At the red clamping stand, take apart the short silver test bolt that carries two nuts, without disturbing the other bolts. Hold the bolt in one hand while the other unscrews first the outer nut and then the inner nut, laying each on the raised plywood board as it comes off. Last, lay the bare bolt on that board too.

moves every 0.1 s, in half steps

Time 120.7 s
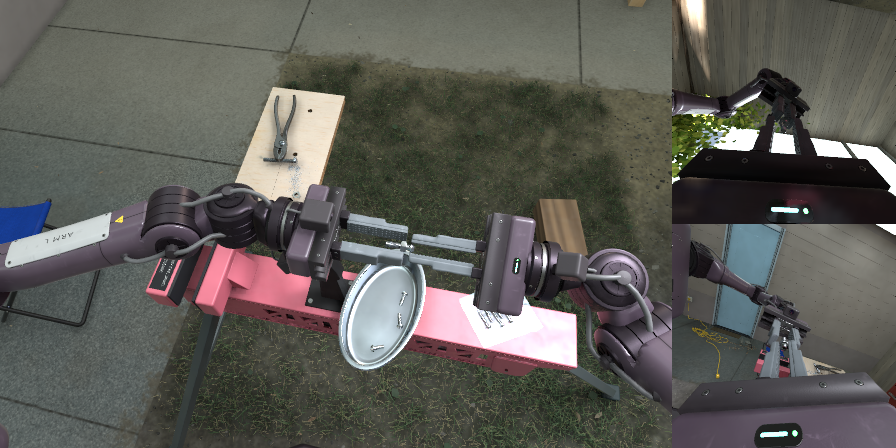C561 R516626313403500522521466592012e586588226 L514626313597500476524496597025e373629306

R497498497390502526500 L497498497608498473500e499476504
R498498496390502526500 L497498497610498474500
R498496496390500526500 L497498497611500473500
R497498497390500526500 L499500499611500473500e503474506
R499498499390500526500 L497500500611500473500
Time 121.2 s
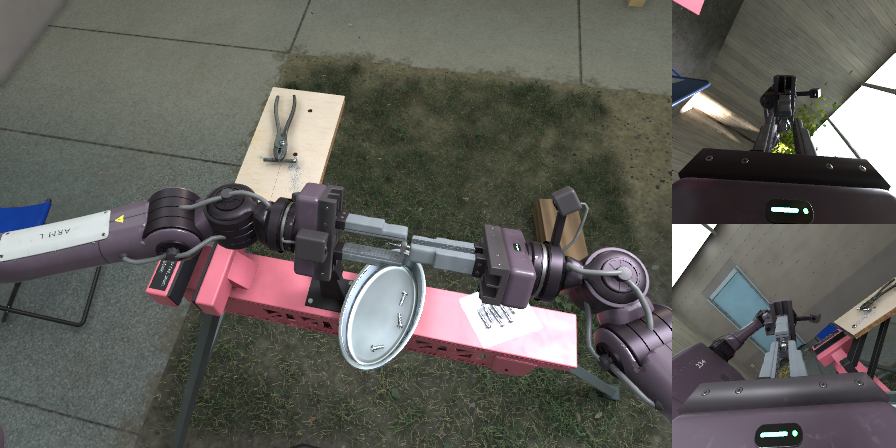C561 R516626313403500523517567572012e589596220 L514626313597500477510410542025e372622307

R499498499389500527500 L497498500611500473500
R497498497388500526500 L497498497611500473500e504474504
R496498496389500524500 L497498497608500473500
R497498497390500526500 L497498497608500473500
R497498497390500526500 L497500497611500473500e507474504
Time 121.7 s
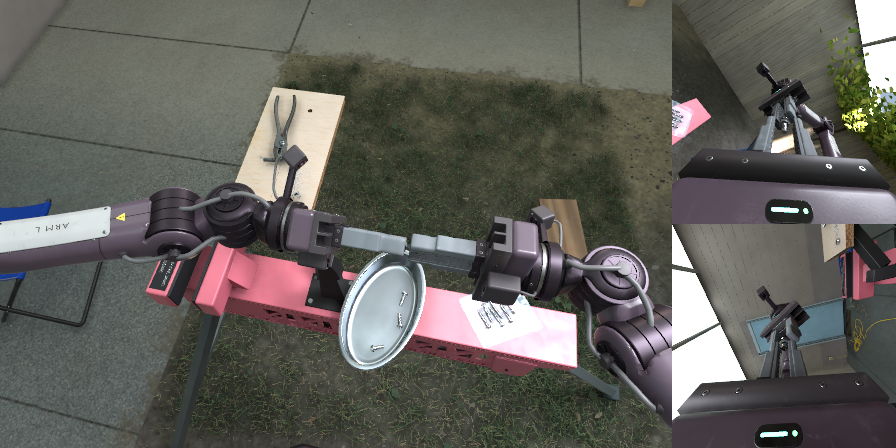C561 R516626313403500523494597475012e591602217 L514626313597500476486419443025e373615308

R499498499390500526500 L499498499611500473500
R498498496390500526500 L499498499610500472500
R498498496390500526500 L497498497611500473500e509472503
R497498497390500526500e499498504 L497498497611500473500
R497498497390500526500 L497498497611500473500
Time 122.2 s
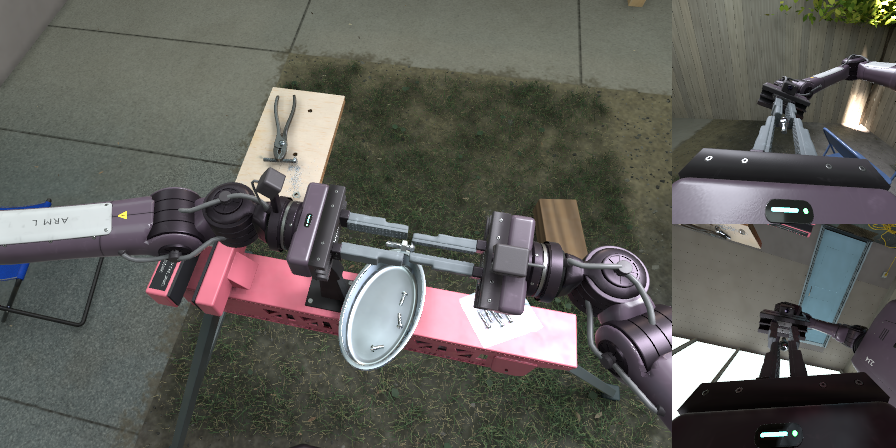C561 R516626313403500523478522405012e591605215 L514626313597500476477516404025e374607308

R497498497390500526500e500494508 L496500499608500473500
R497500497390500526500 L497498497608500473500
R497498497396500525500e499494510 L497498497604500475475e516474504
R497498497425500518500 L497498497576500481500
R497496497459500508500 L499498499542500490500
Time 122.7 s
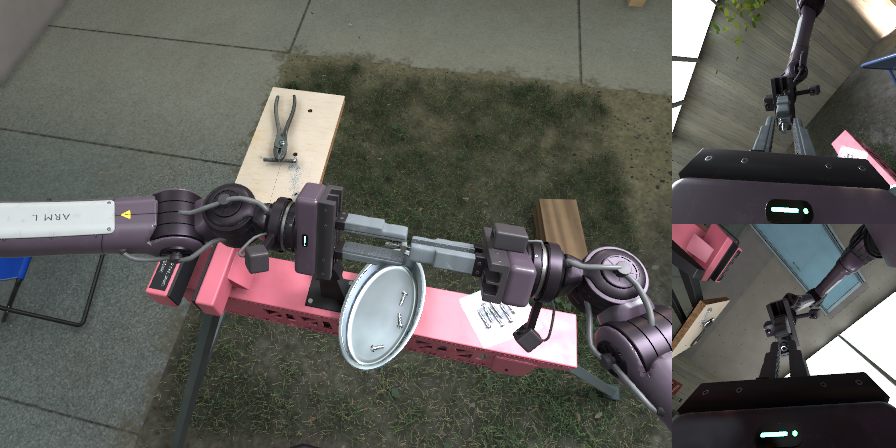C561 R516626313403500523483433428012e591605215 L514626313597500476490590458025e377600309

R497498497482500505500 L499500499517500497500
L496498499504500498500
hold
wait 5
R500500497
hold
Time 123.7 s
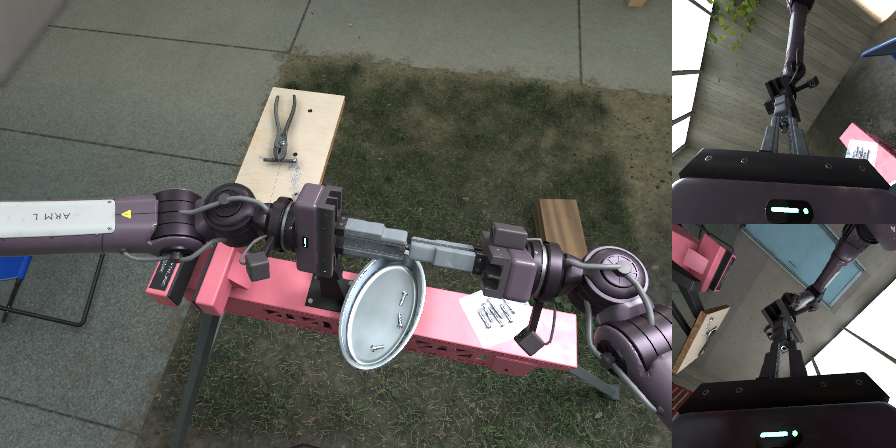C561 R516626313403500523484427434012e591605215 L514626314597500476491593465012e377600309

hold
R500498497500500500510
R500498497500500500505
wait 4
L497500497
R494498497
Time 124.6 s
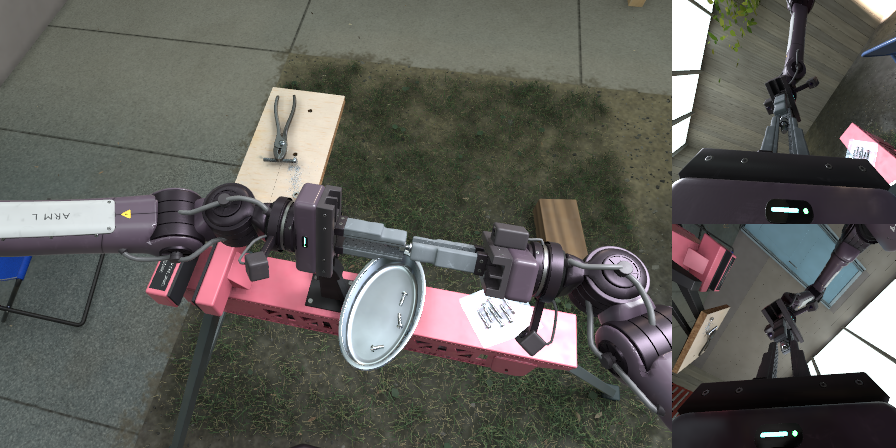C561 R516626313403500523485427434017e591605215 L514626314597500476491593465012e377600309

R490498499
hold
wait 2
R498498496500500500483
hold
hold
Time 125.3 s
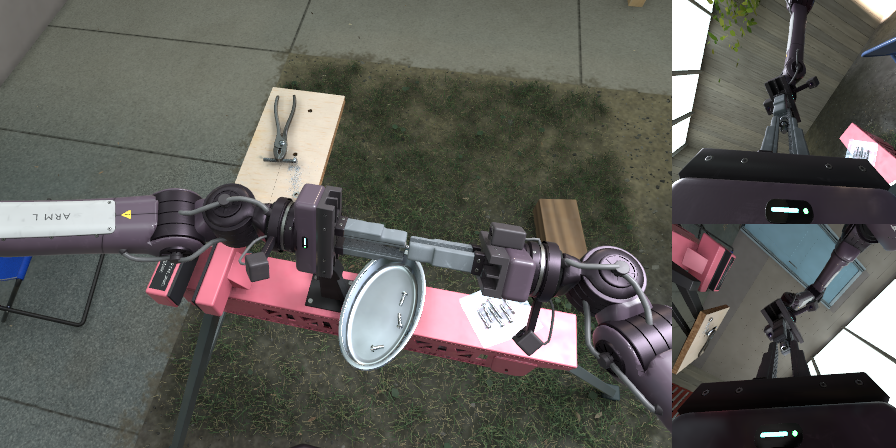C561 R515626313403499523485427434017e591605216 L514626313597500476491593465012e377600309

hold
hold
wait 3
R497500497548500487500 L497498497454500511500
R497500497596500475500 L497498497404500522500
R496498499611500473500 L497496497389500527500e492526500
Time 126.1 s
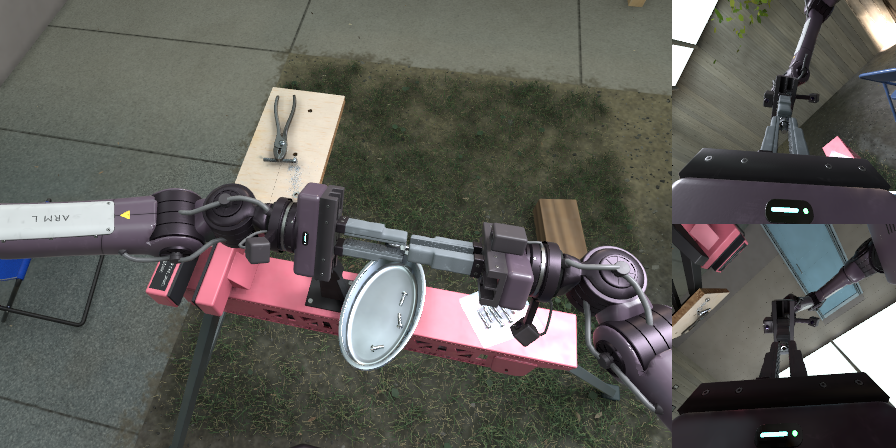C561 R515626313403500523480456412012e591604216 L514626313597500477484574434012e376603309

R496498499612500472500 L497496497388500526500
R497500497612502472500 L497498497388500526500
R497500497612502474500 L497498497388500526500e494528500
R497498497612500474500 L497496497388500526500
R496500499612500472500 L497498497388500526500
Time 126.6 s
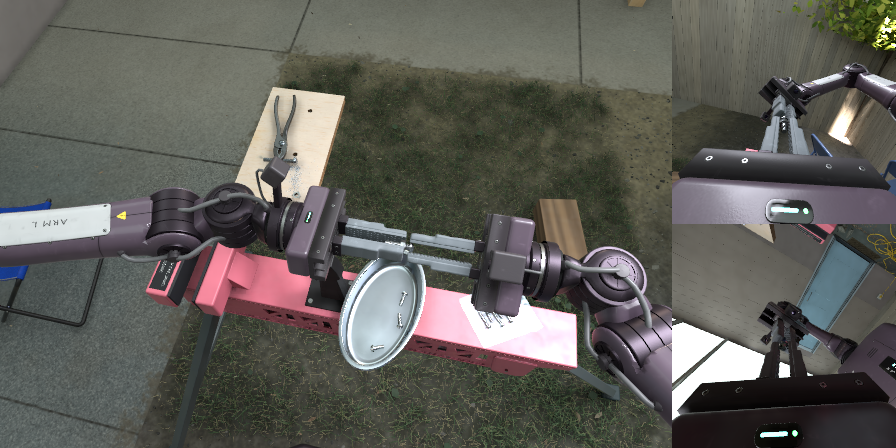C561 R515626313403499523482561423012e590597219 L514626313597500477478473406012e373610308

R496500499612502472500 L497498497388500526500e497528500
R497498497612502474500 L497496497389500527500
R497498497612500474500 L498496496389500527500e500520500
R497498497612500472500 L497498497388500526500
R496498499612500472500 L497498497388500526500
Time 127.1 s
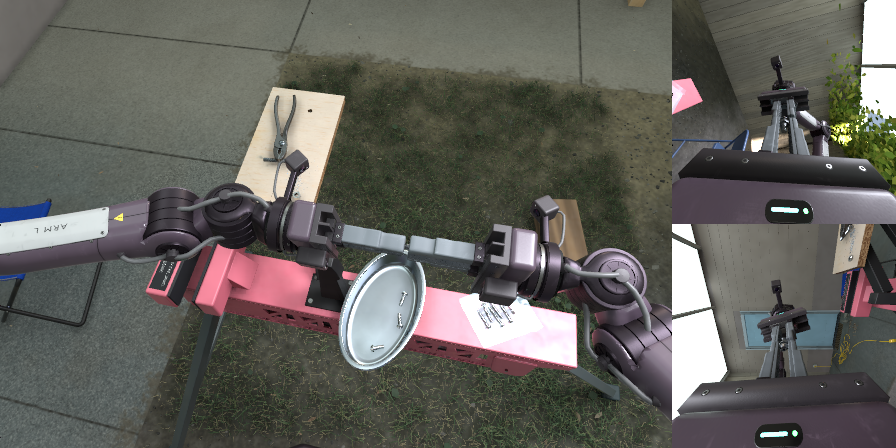C561 R515626313403500523504598518012e588591224 L514626314597500477496402482012e372617308

R496498499612500474500e485472533 L497498497388500526500
R497500497612500474500 L497500497388502526500
R497498497614500473500 L497500497388502526500e501522499
R497498497614500473500 L497498497389500527500
R497496497612500474500 L497498497389500527500
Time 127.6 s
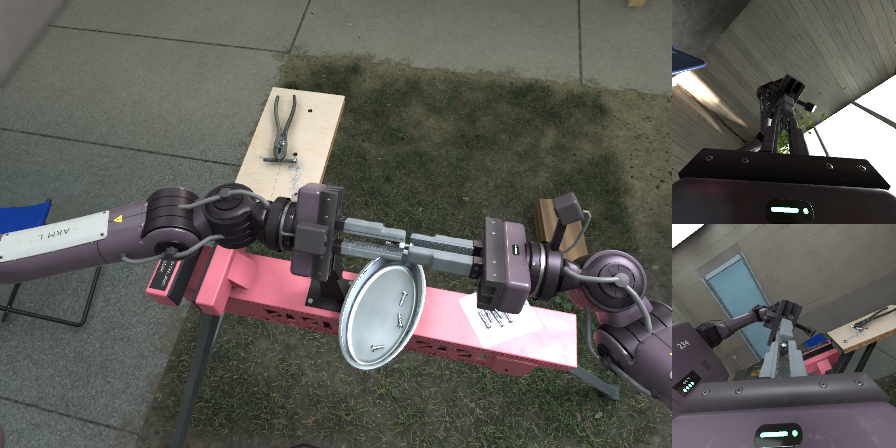C561 R515626313403500523523526594012e584583230 L514626314597500477518439577012e372624307

R497498497611500473500e482482533 L497500497386502527500
R497498497611500473500e487488526 L497500497386502527500e506524497
R496498499612498472500e495498517 L497500497388500526500
R497498497614498473500e502506507 L499500499389500527500
R497498497612500474500 L497498497389502527500
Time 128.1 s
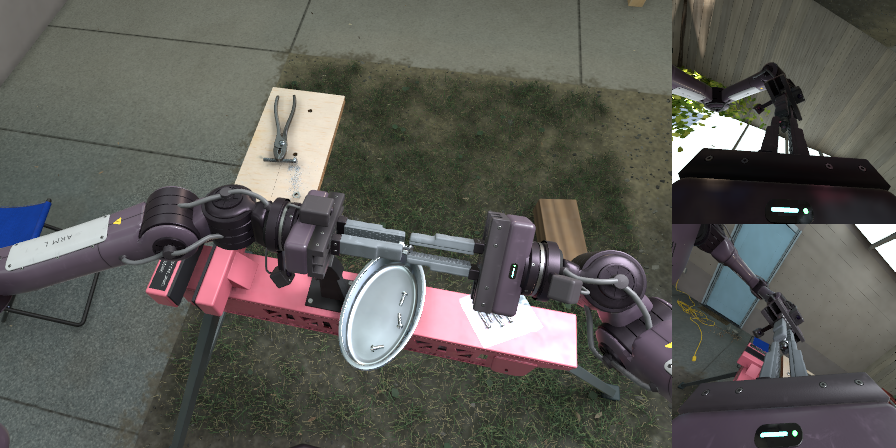C561 R515626313403500523515426565012e581580234 L514626314597500477521544587012e372632305

R497498497611500473500e502504504 L497498497389502527500
R497498497612500472500 L496498499388500526500
R497498497604500475500e500502506 L497498497395500524513e508522497
R497498497565500484500 L497498497435500516500
R497498497522500494500 L499498499479500505500
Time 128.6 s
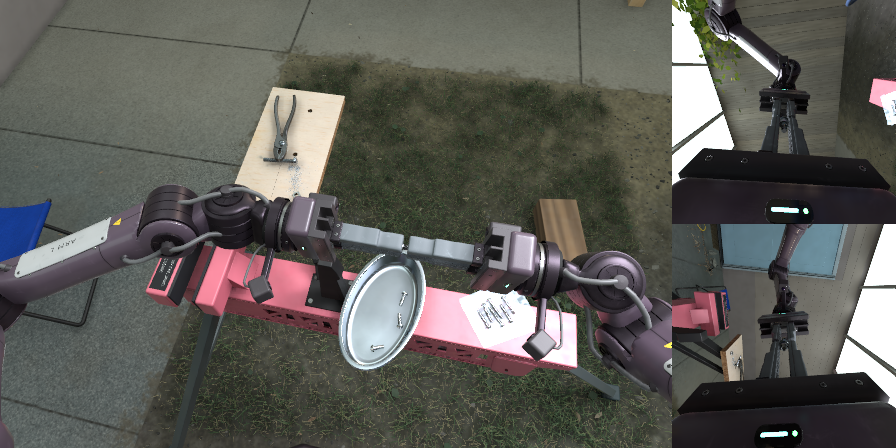C561 R515626313403500523495402480012e581580235 L514626314597500477504599516012e374638304

R497498497504500498500
hold
hold
R497498497493500502500 L497498497508500497500
R499498499454500511500 L496498499546500489500
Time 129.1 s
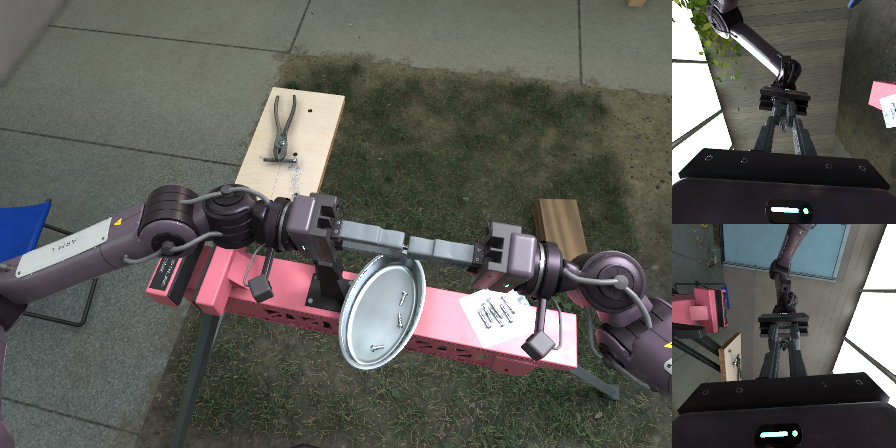C561 R515626313403500523495402480012e581580235 L514626314597500477505598517025e374638304

R499498499411500521500 L494498497589500479500
R498500496393500525500 L496498499607500475500e496472507
R498498496390500526500 L497500497611500473500
R497498497390500526500 L497498497611500473500
R497498497390500526500 L497498497611500473500e497474506
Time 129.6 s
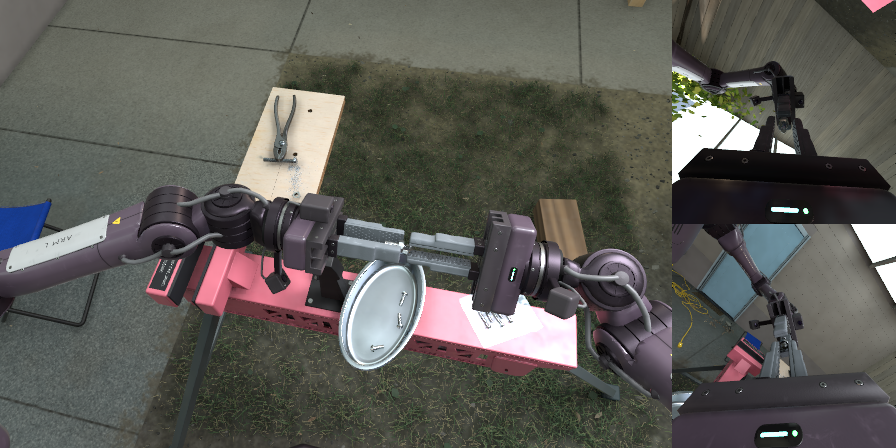C561 R515626313403500523516429569012e585586228 L513626313597500476522539589025e372632305

R497498497390500526500 L497498500611500473500
R497498497389500524500 L497500500610498474500
R499498499389500524500 L497498497608498473500e499476504
R497498497390502526500 L497498497611500473500
R497500497390502526500 L499498499611500473500
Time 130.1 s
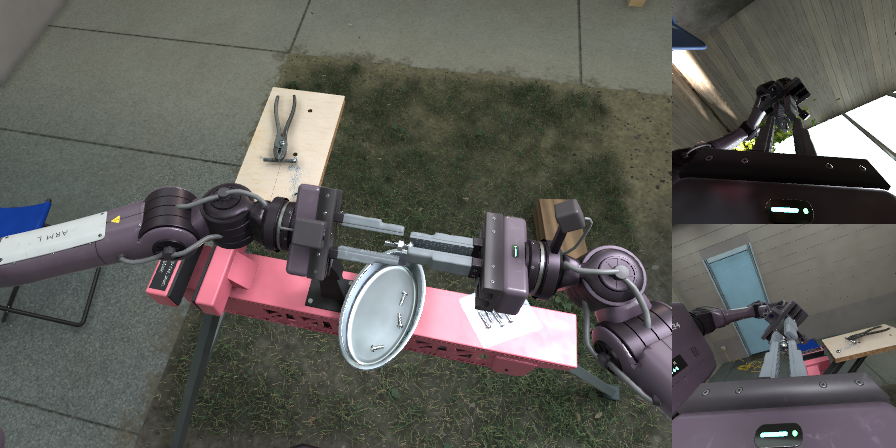C561 R515626313403500523522530593012e589594222 L513626314597500477518437575025e371625306

R498500496389500527500 L499500499611500473500e503474506
R498498496389500527500 L497500497611500473500
R499498499390500526500 L497498497610500474500
R497498497390500526500 L497498497608500473500e504476504
R497498497389500524500 L497498497610500472500
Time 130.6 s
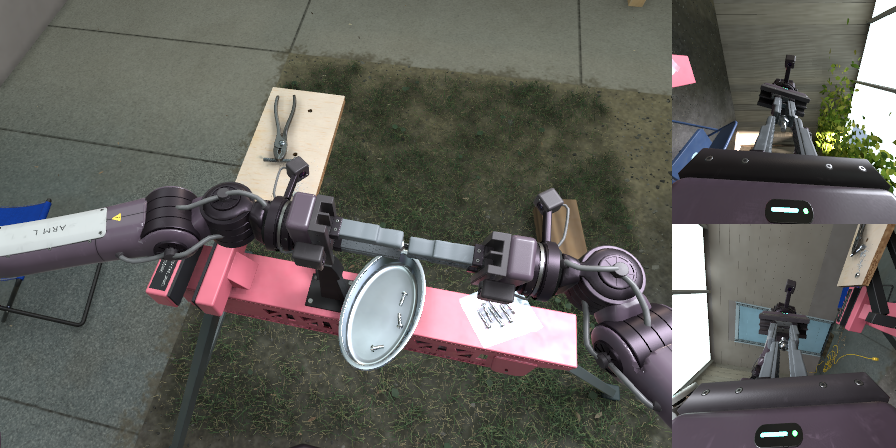C561 R515626313403500523504598517012e591601218 L513626314597500476495402481025e372618307

R497498497390500526500 L497498497611498473500
R497498497390500526500 L497500497611498473500e506474506
R498498496390500526500 L497500500611500473500
R498498496390500526500 L499498499611500473500
R497498497390500526500e500498506 L497498497610500474500e509474503
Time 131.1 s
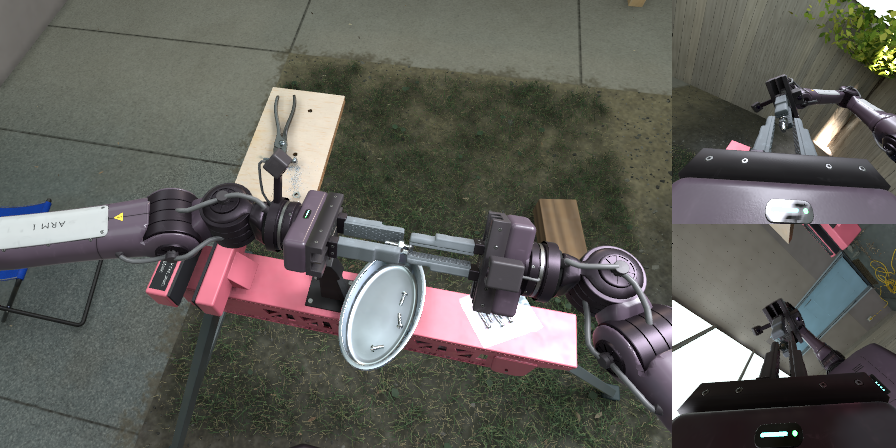C561 R515626313403500523482562423012e591605216 L513626314597500477478472407025e372611308

R497498497390500526500 L497498497610500474500
R497498497390500526500e500496508 L497498497611500473500
R497500497389500527500 L497500497611500473500e511474503
R497498497390500526500e500492511 L497498497611500473500
R497498497395500524500 L497498500604500475475
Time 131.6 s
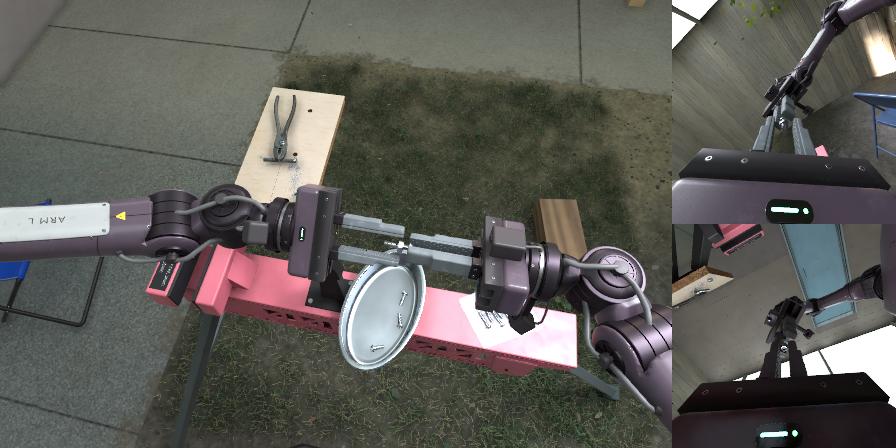C561 R515626313403500523479459411012e591604216 L513626313597500477484572433025e375603308

R497496497425500518500 L497498500575500482500
R497498497459500511500 L497498497542500490500
R498500496482500505500
L499498499504500498500
R497498497
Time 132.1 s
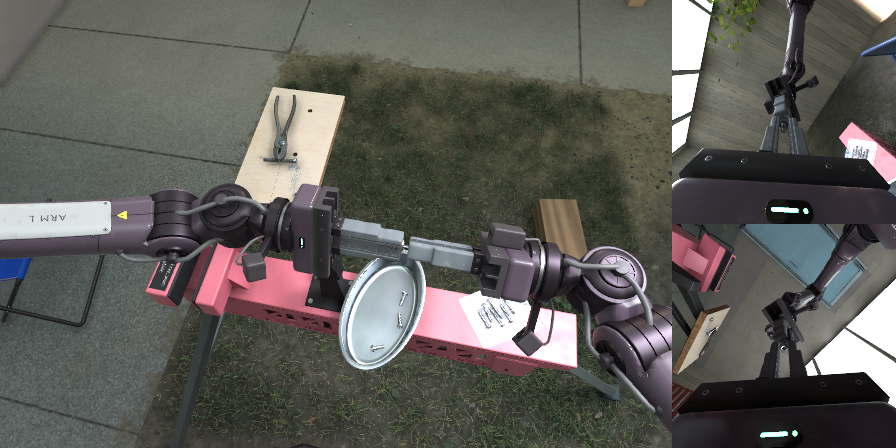C561 R515626313403500524484426434012e591605215 L513626313597500477491593465012e376601308

hold
L496498499
hold
hold
R498498496548500487500 L499498499451500511500e503508503
R497498497597500476500 L501498499404500522500
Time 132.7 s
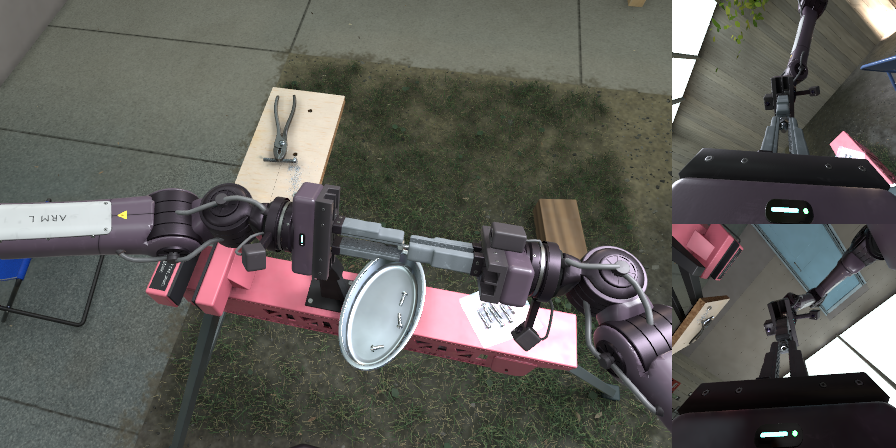C561 R515626313403500524480447418012e591605215 L513626314597500477486581442012e375601308

R497500497611498473500 L500498497389500527500
R494500497611498473500 L499498499388500526500
R494498497614500473500 L497498497388500526500e494526500
R496498496614500473500 L498498496388500526500
R496498496614500473500 L498498496388500526500
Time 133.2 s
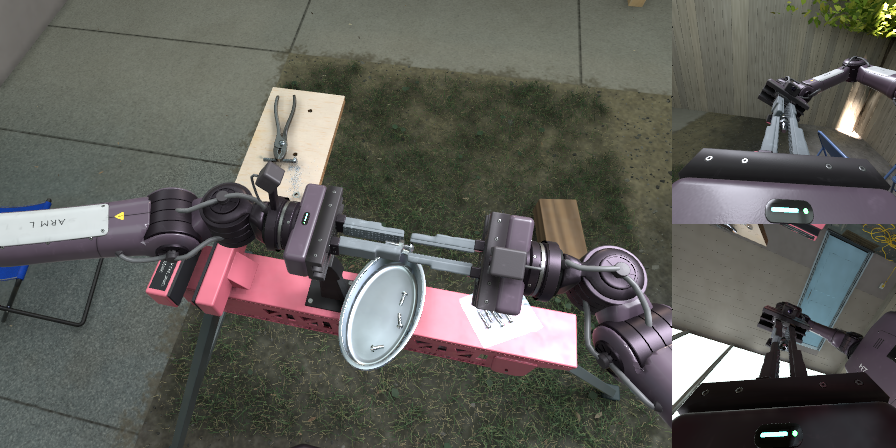C561 R515626313403500523481552417012e590600218 L513626314597500477477483404012e373609308

R496498499611500473500 L498498496388500526500
R496498499611500473500 L498498496388500526500e500524500
R496498499614502473500 L498498496388502526500
R496498499612502474500 L498498496388502526500
R496498499612500474500 L498498496389500527500e503524500
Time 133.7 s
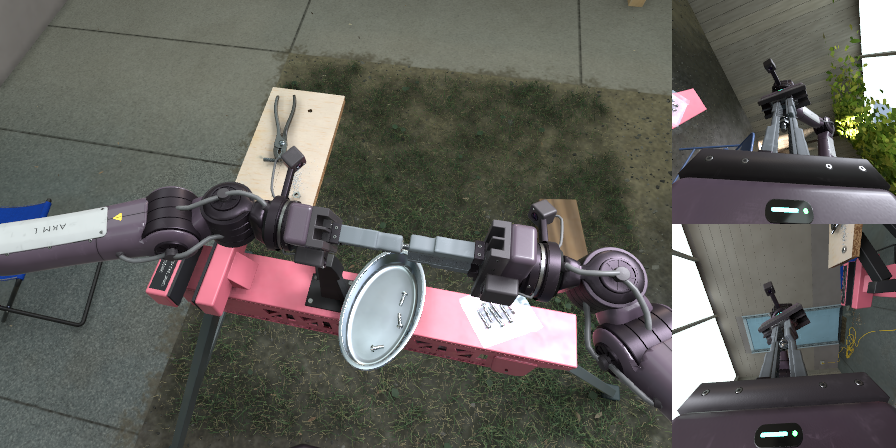C561 R515626313403500523502600507012e589593222 L513626314597500477493404471012e372617307

R496498499614500473500 L498498496389500527500
R496498499612500474500 L498498496388500526500
R496498499612500474500 L498498496388500526500e506524500
R496498499614500473500 L498500496388500526500
R496498499614500473500e484474534 L498500496388502526500
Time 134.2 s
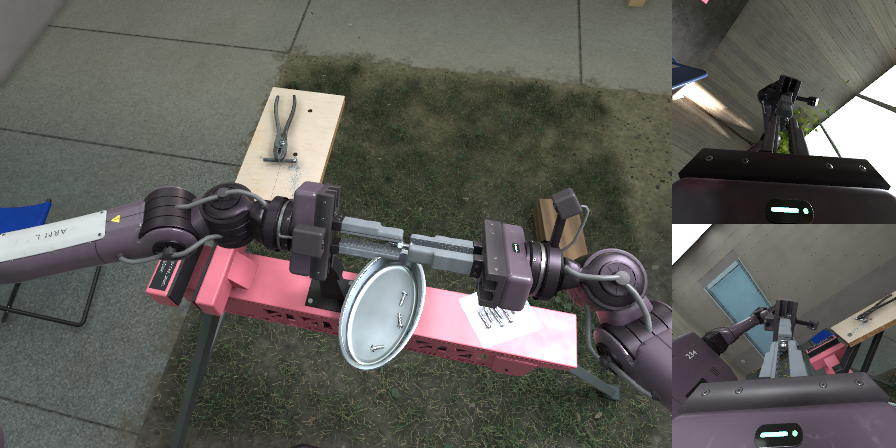C561 R515626313403500523521537590012e585586228 L513626314597500477516431570012e371623307

R497498497612500474500 L498500496386502527500
R496498499612500474500 L500498497386500527500
R496498499614500473500e481480534 L500500497389500527500e506524497
R494498497614500473500e488488524 L497498497389500527500
R494498497614500473500e496500510 L497498497388500526500
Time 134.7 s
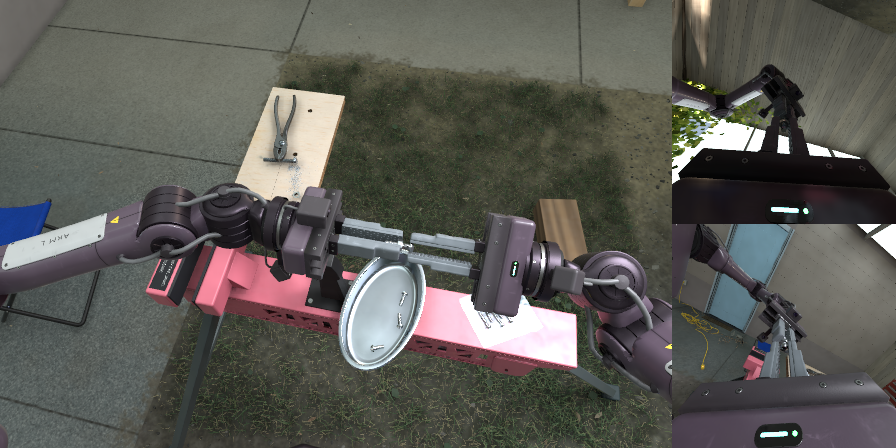C561 R515626313403500523518434573012e581580234 L513626314597500477522534592012e372630305

R496498496611500473500e502504504 L499498499388500526500
R497498497611500473500 L499498499388502526500
R497498497612500472500e497500511 L499498499388500526500
R496500499605498473500 L497500500396500525513
R496498496565498484500 L499498499435500516500
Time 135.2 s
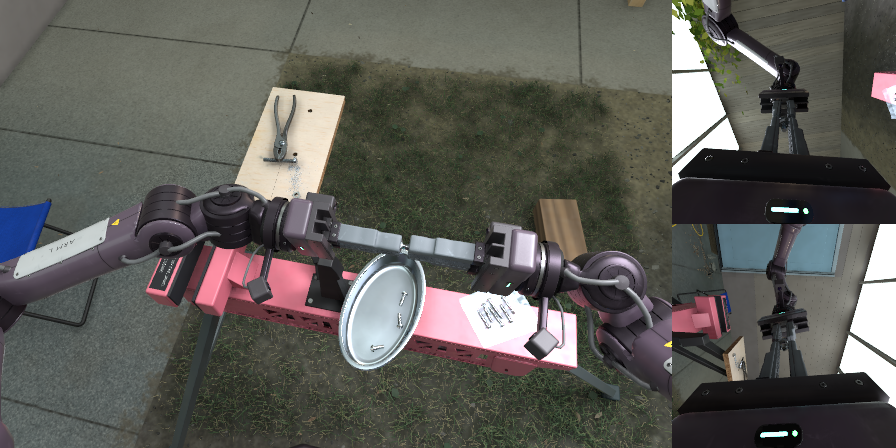C561 R515626313403500523496402482012e580579235 L513626314597500477505598519012e373638304

R496498496522500494500 L499498499479500505500
R496498496 L499498499497500500500
hold
hold
R499498499492500503500 L499498499508500497500
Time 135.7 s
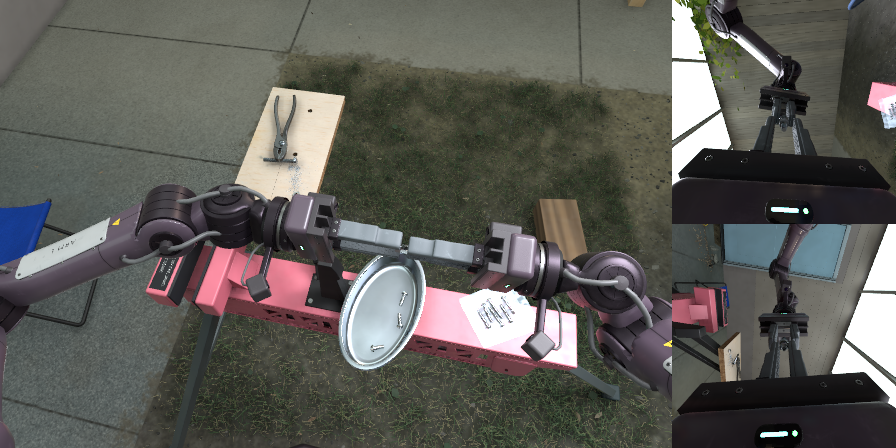C561 R515626313403500523495402479012e580579236 L513626314597500477504599515025e374639304

R499498499452500513500 L496498499548500487500e496482504
R497500497411500521500 L494498497589500479500
R497498497395500524500 L494498497607500475500
R498498496390500526500 L497498497611500473500e494474506
R498498496390500526500 L499498499611498473500
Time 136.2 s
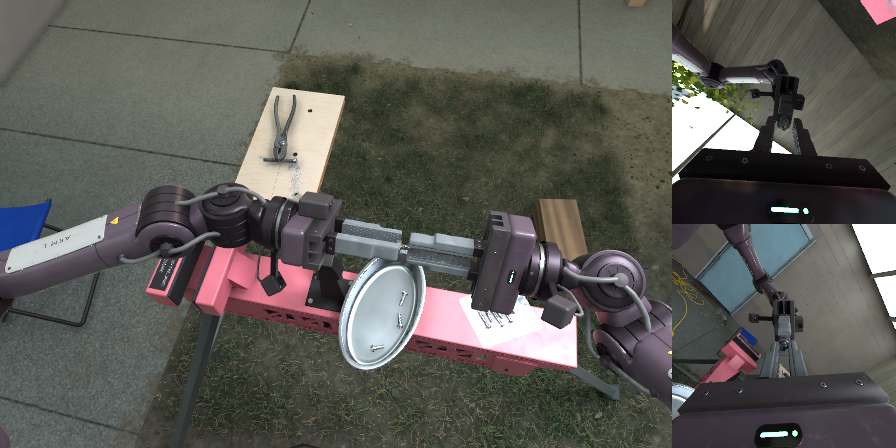C561 R515626313403500523512416553012e584583231 L513626314597500476519558579025e372633305

R499498499390500526500 L499500499611498473500
R499498499390500526500 L499500499610500474500e497474506
R497498497390500526500 L497498497610500474500
R497498497390502526500 L497498497611500473500
R497498497389500524500e510522487 L497498497611500473500e500474506
